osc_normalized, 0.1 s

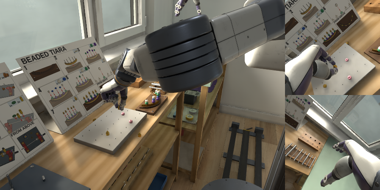R 431 -281 356, 0 0 -100, 100 0 0, 96, tips 15 -12 123, 21 106 124, 4 106 125, -13 107 122, -28 104 102. L 512 259 87, -2 -10 -99, -97 23 0, 1, tips 15 -36 125, 16 -59 126, 6 -44 71, -10 -40 63, -22 -40 57. Base. Camera 116 850 475, 41 -80 -44, -89 -45 -1

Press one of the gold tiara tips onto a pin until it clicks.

[0.000, 0.000, 0.000, 0.000, 0.000, 0.000, -1.00, 0.000, 0.000, 0.000, 0.000, 0.000, 0.000, 0.000, 0.000, 0.000, 0.000, 0.000, 0.000, 0.000, 0.000, 0.000, -0.039, -0.136, 0.020, -0.001, 0.002, -0.009, 1.00, 0.000, 0.000, 0.000, 0.000, 0.000, 0.000, 0.000, 0.000, 0.000, 0.000, 0.000, 0.000, 0.000, 0.000, 0.000, 0.000, 0.000, 0.000]
